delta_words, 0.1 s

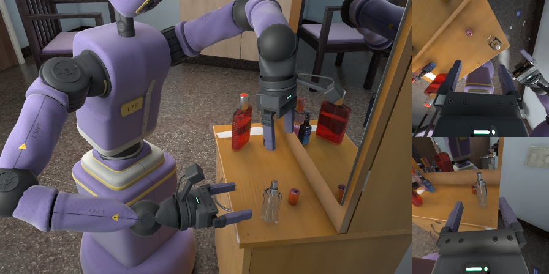R 58 442 437, 94 8 32, 32 0 -95, 68. L 144 337 511, 13 99 -11, -63 0 -78, 68. Camera 1134, 0 56 83, 100 1 0

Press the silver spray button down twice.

done
